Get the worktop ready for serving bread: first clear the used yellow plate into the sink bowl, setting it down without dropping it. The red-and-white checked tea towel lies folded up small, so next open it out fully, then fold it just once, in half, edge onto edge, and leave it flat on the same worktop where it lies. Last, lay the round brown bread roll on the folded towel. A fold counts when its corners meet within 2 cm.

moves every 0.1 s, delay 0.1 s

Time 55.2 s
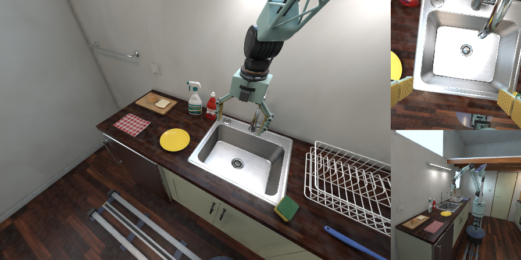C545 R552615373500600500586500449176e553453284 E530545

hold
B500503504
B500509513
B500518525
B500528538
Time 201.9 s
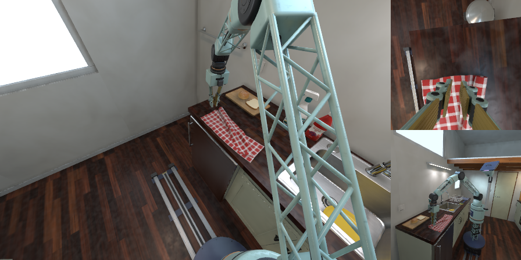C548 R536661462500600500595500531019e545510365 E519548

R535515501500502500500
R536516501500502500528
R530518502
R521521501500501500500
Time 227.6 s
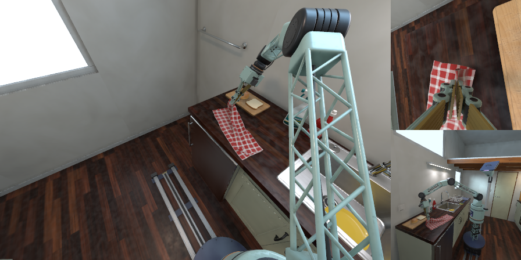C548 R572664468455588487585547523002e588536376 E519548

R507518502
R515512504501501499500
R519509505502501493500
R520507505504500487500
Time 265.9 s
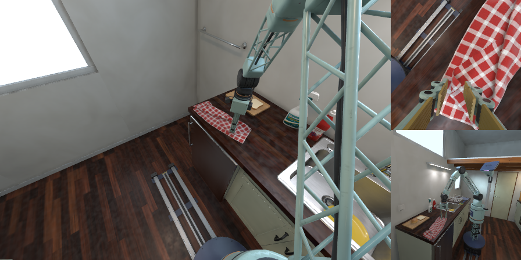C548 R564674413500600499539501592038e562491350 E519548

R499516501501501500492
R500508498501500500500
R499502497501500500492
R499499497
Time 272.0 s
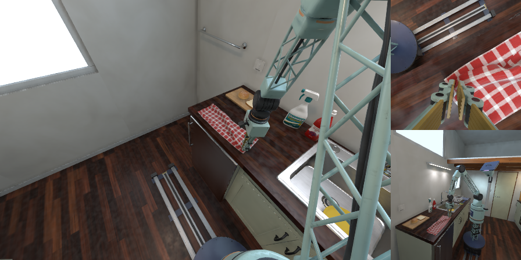C548 R578679378500600500503500600021e572483340 E519548

R500497492
R500499493
R500500495
hold
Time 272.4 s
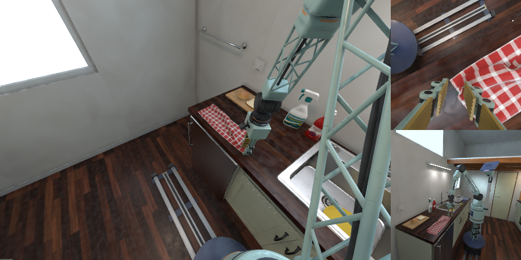C548 R578678375500600501503499600038e572481339 E519548

hold
hold
R500500495
R500501490
R500501487
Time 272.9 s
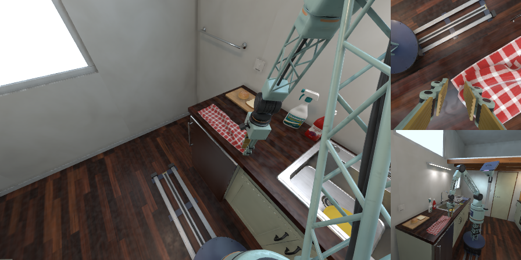C548 R578679374500600500503500600038e572481339 E519548

R500500487
R500493488
R500486491
R499477498499501500500
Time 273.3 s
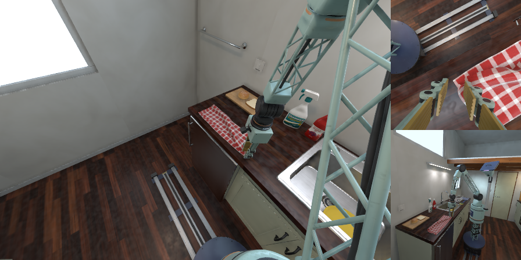C548 R578677368500600501503499600038e572478335 E519548

R497472506499503500500
R493473518499507500500
R490477526499510501500
R490483529499510501500
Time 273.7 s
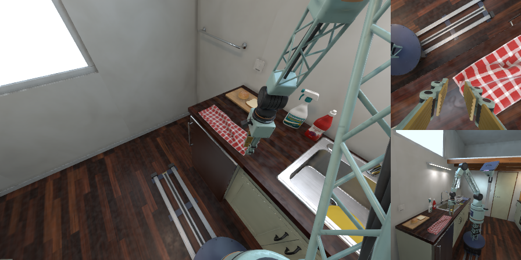C548 R576666373500600501510499599038e569472328 E519548

R492486524500509500500
R494493514500505500500
hold
hold
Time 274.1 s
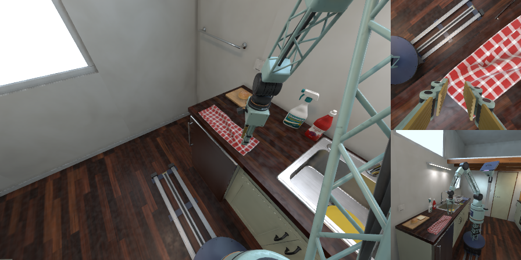C548 R573661381501600499520501598038e567471328 E519548

hold
R499502510501508500506
R498505520501516500510
R497508525500519500500
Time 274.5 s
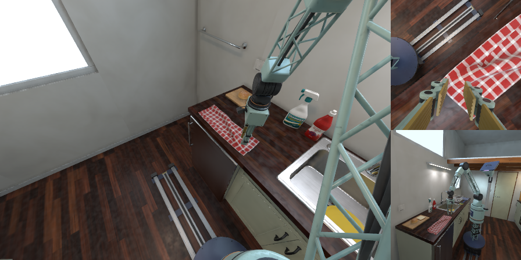C548 R572661384500600500528500596044e567473330 E519548

R498507524500519500504
R498506523500519500500
R497507523501519500504
R497507523501518500500
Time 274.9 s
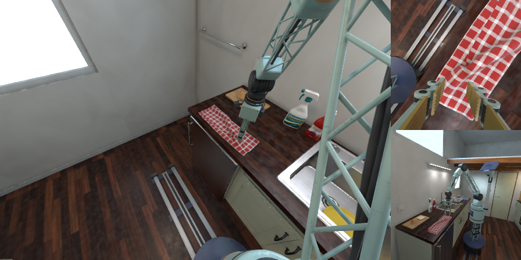C548 R572664393500600499551501586052e566477335 E519548

R497507523501518500504
R497506524501519500500
R497506524501519500504
R497507524501519500500
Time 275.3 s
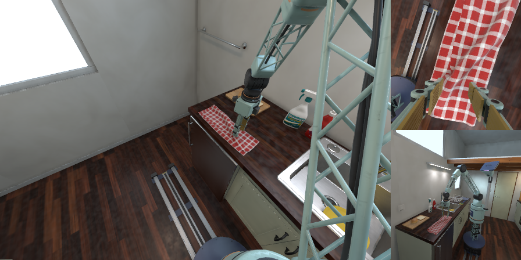C548 R570667403500600499573501568060e565483341 E519548

R498507523501519500504
R498507523502518500500
R498508523502518500500
R497514520501516500500
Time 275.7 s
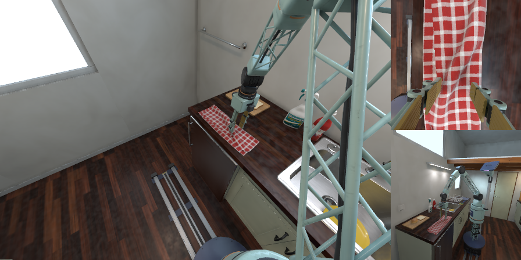C548 R569670414500600499591500542068e565490348 E519548

R498521515501512500500
R499521509501506500500
R500517503502502500503
R500509500
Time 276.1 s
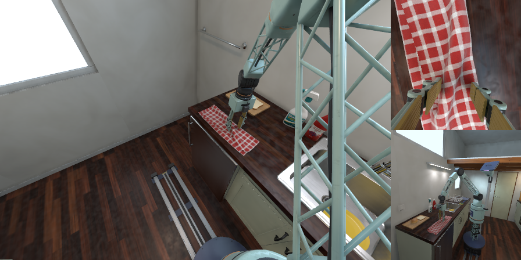C548 R568677419500600498596501528068e564496354 E519548

hold
hold
hold
hold
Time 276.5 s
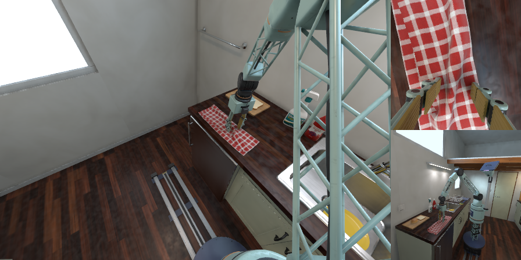C548 R568679420500600500596500528071e564496354 E519548

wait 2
R499502499500500500506
R498502499500500500512
R497502499
R497502499500499500506
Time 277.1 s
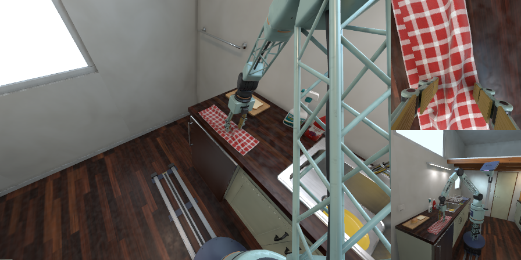C548 R568680419500600500596500528082e564496354 E519548

R496502499
R496501499500500500507
R496502498
R496502499500500500506
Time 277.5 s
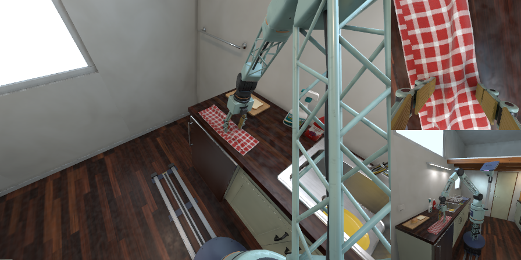C548 R566680419500600500596500528094e563496354 E519548

R496502499
R496502499500500500506
R497502498
R497502499500500500506
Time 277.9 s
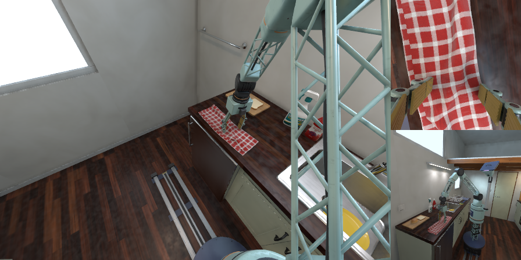C548 R565680418500600500596500528106e562496355 E519548

R497502499
R496501499
R497501499
hold
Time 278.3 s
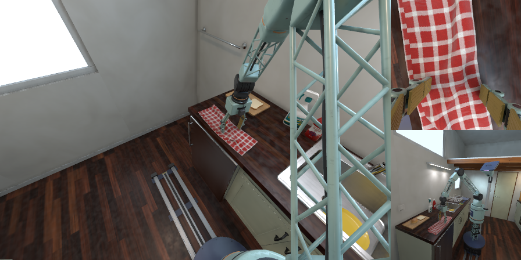C548 R563681418500600500596500528111e561496355 E519548

hold
R500491500
R500482501500501500490
R498480505500507500493
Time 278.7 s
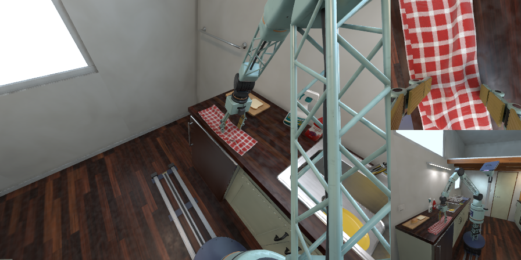C548 R563678418500600500596500528111e561496354 E519548

R496486510500513500486
R495493512499516500500
R495496512499517500485
R495499513500517500500
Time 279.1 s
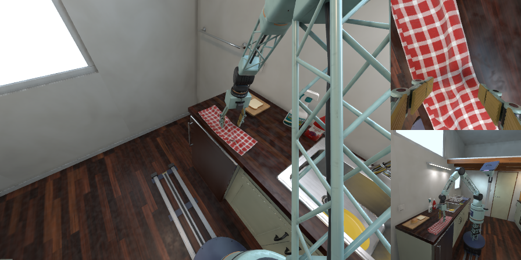C548 R561673423500600499600500506093e560494352 E519548

R495499513501517500489
R495499512501517501500
R495502511500516501496
R496510510500513500500
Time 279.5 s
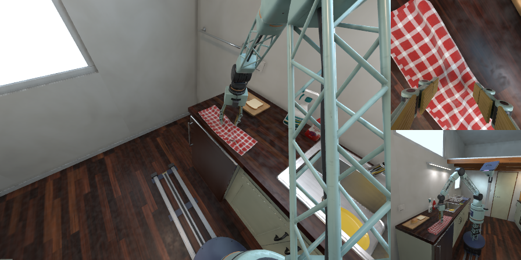C548 R559673428499600500598501480078e559496354 E519548

R496516508501510500500
R498518504501505500500
R500513501
R500508500
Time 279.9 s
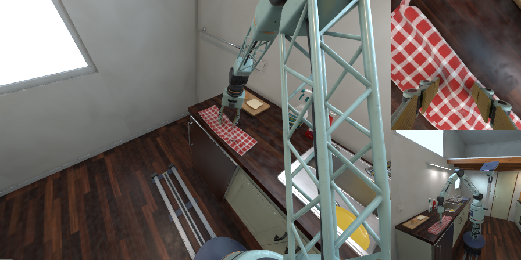C548 R558679430500600500596500471078e558501358 E519548

hold
hold
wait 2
R500502500500500500504
hold
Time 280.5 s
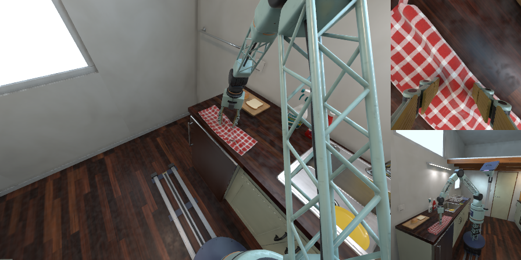C548 R558679430500600500596500471078e558501358 E519548

hold
hold
R501502500500500501504
hold
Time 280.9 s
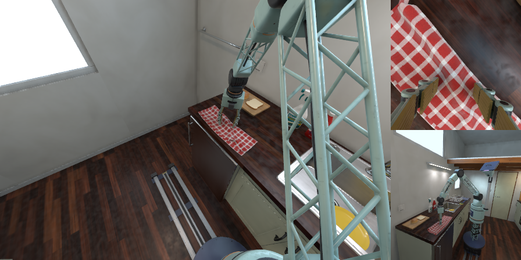C548 R558680430500600500596500471086e558501359 E519548

R501502500500500500500
hold
R500502500500500500504
hold
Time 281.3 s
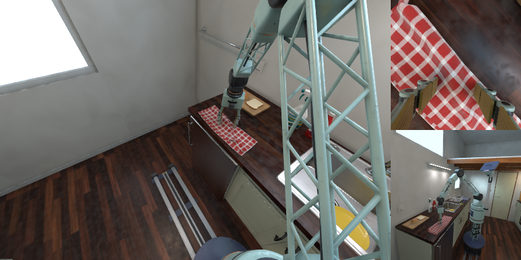C548 R558680430500600500596500471089e558501359 E519548

hold
hold
R500502500500500500505
hold
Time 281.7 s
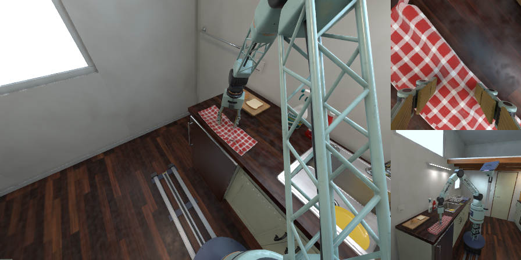C548 R558680430500600500596500471095e558501359 E519548

hold
hold
R500502499500500500504
hold
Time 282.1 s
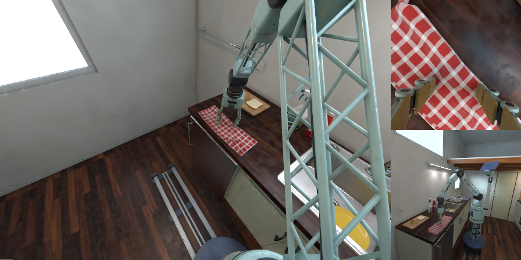C548 R558680430500600500596500471098e558501359 E519548

R500502500
R500502500
R500502500500500500505
hold
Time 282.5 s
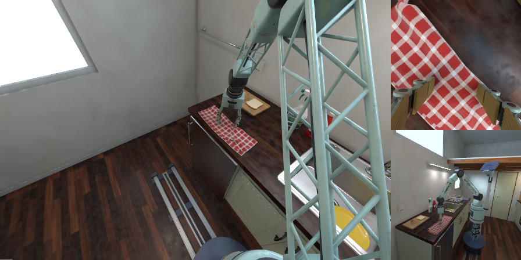C548 R558680430500600500596500471104e558502359 E519548

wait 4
R500502500
hold
hold
R501490498500498500497
R502479496500496500490
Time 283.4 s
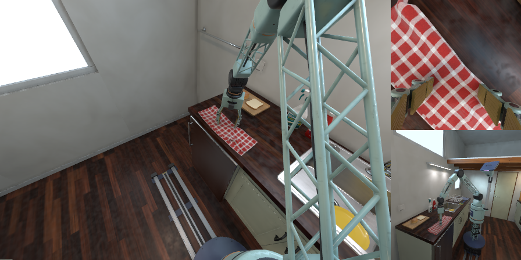C548 R558680430500600500596500471104e558502359 E519548

R505478489500490500494
R507487482500484500494
R509495478500481500500
R509496477499481500489
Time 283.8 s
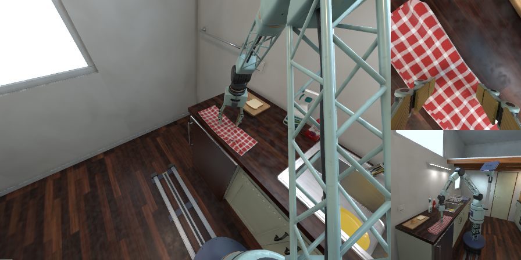C548 R561673424500600501599500488093e560493352 E519548

R509497478499481500500
R509498478499481500495
R509497478499480500500
R509498478499481500495
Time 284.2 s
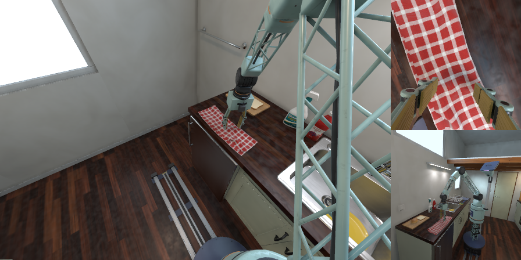C548 R564672416500600501599500514082e562490349 E519548

R509498478499481500500
R509498478499481499494
R509497478499481499500
R509498478499481499495
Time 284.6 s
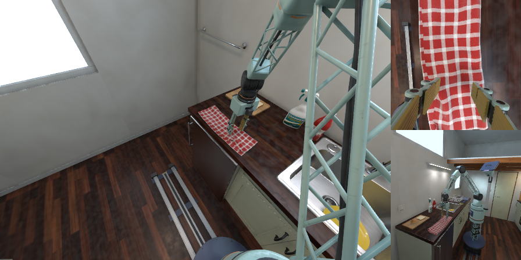C548 R568671405500600501589500545071e565484343 E519548

R509498478499481500500
R508497478499481500494
R509497478499481500500
R508498480499482499500
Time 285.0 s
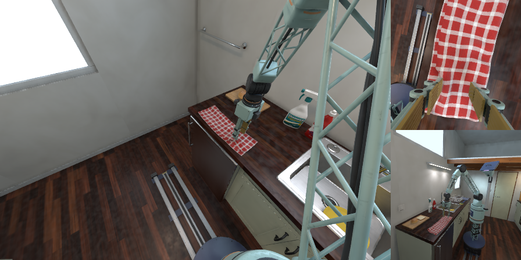C548 R572670397500600501575500566060e567481340 E519548

R505499487499489499500
hold
hold
R500501501
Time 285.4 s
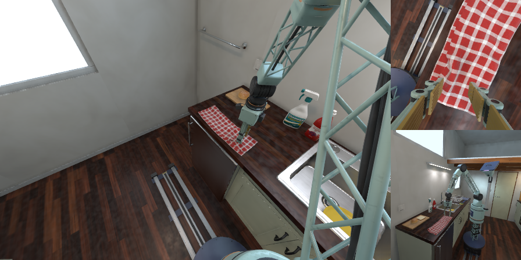C548 R574669391500600501563499578060e568479337 E519548

R500500500499500500500
hold
R501501500500496500500
R501504499500490500500
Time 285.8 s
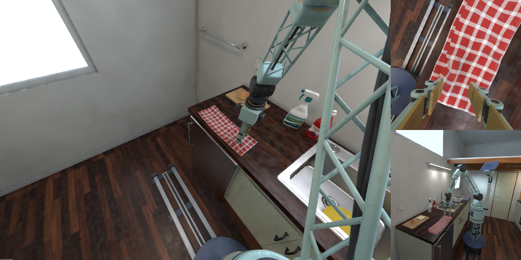C548 R574669391500600500562500578060e568480338 E519548

R501506498500485500500
R501506497500483500500
R501506497499483500500
R502507498499483500500
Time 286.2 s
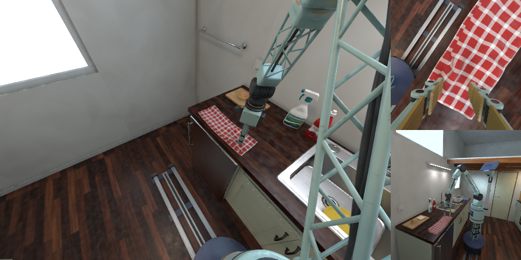C548 R574671391500600500546500589060e569481339 E519548

R501509499500484500503
R501513498500486500500
R501515498500491500500
R501515499500496500500
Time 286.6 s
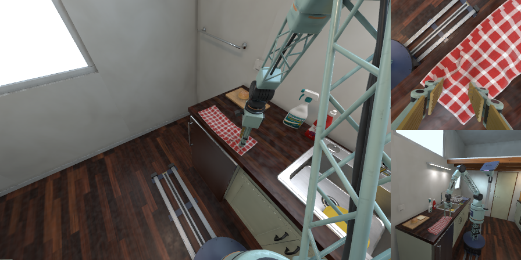C548 R575675390500600499524501597060e569483342 E519548

R500510500
hold
R500502500
R500502500500500500497
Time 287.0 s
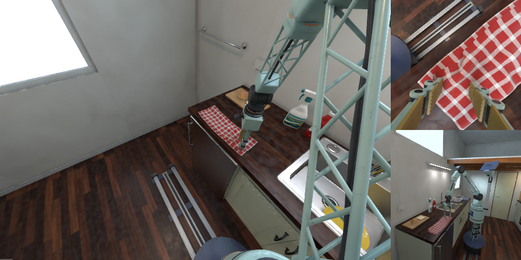C548 R575679390500600499520501598063e570486344 E519548

hold
hold
hold
hold
